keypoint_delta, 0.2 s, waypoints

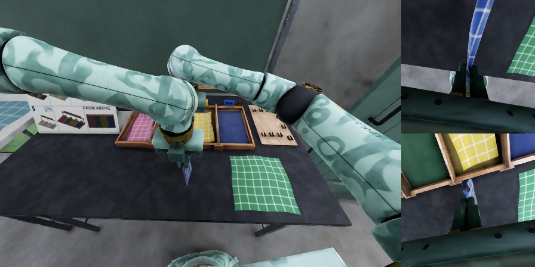R -39 343 370, 2 100 2, 100 -1 -8, 2. L -49 343 204, 0 100 0, 100 0 -9, 8. Base. Head -8 47. Camera 1316, 0 73 68, 100 0 0

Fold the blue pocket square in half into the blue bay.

R500500500505500500496500500 L500500500495500500504500500 B503496499 E500500
